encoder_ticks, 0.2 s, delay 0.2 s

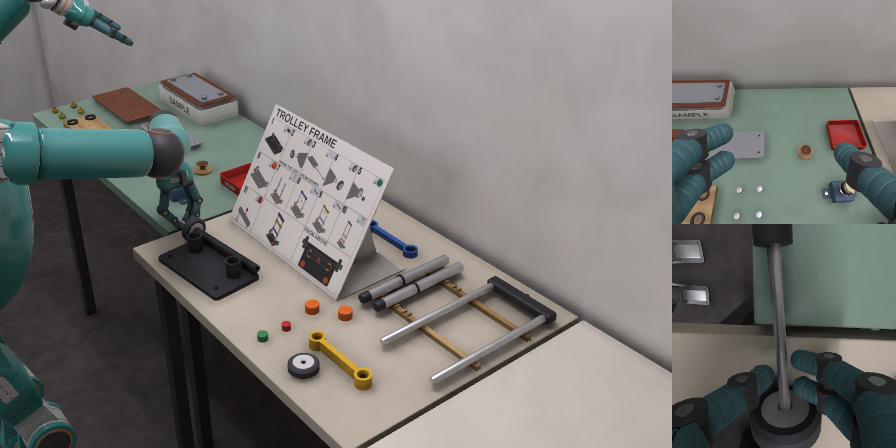R joints 80 24 -80 74 74 -82 63, 482 -36 797, 3 -11 -99, 100 9 2, 12, tips 0 -16 145, 12 13 147, -12 14 147. L joints 49 62 -6 120 55 -91 126, 537 301 1143, 77 -8 -63, -10 -99 0, 76, tips 0 47 146, 12 -46 147, -12 -46 147. Torso joints 485. Base. Camera -303 -1608 1823, 53 67 -52, 78 -62 -1
2953,2321,1137,2890,2887,1114,2761,12,0,-16,145,12,13,147,-12,14,147,2605,2754,1981,3410,2668,1014,3486,76,0,47,146,12,-46,147,-12,-46,147,485,0,0,2048

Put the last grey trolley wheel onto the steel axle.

2953,2321,1138,2890,2887,1113,2761,21,0,-19,145,12,19,147,-12,18,146,2605,2754,1981,3410,2668,1014,3486,77,0,47,146,12,-47,147,-12,-46,147,485,0,0,2048
